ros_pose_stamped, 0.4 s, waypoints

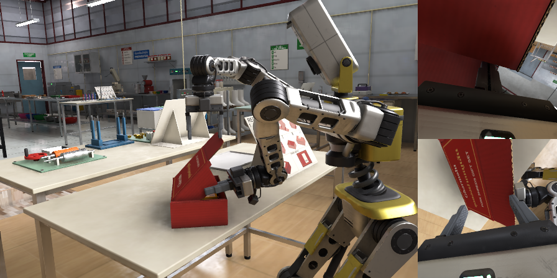R 477 11 258, 0 -1 -100, -100 0 0, 83. L 478 90 105, 98 7 -19, -9 99 -11, 2. Base. Camera 551 1050 432, -8 -98 -18, -100 9 -3
right_pose: {position: {x: 0.4772, y: 0.0106, z: 0.2582}, orientation: {x: 0.706, y: -0.708, z: 0.002, w: 0.003}}
right_gripper: {position: 0.0826}
left_pose: {position: {x: 0.4785, y: 0.0898, z: 0.1055}, orientation: {x: -0.070, y: 0.767, z: -0.011, w: 0.638}}
left_gripper: {position: 0.0021}
base: {forward: 0.0000, left: 0.0000, turn_left: 0.000}

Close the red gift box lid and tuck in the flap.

right_pose: {position: {x: 0.4656, y: 0.0097, z: 0.2334}, orientation: {x: 0.704, y: -0.710, z: 0.003, w: 0.000}}
right_gripper: {position: 0.0825}
left_pose: {position: {x: 0.4786, y: 0.0899, z: 0.1048}, orientation: {x: -0.071, y: 0.769, z: -0.010, w: 0.636}}
left_gripper: {position: 0.0000}
base: {forward: 0.0002, left: 0.0000, turn_left: 0.000}
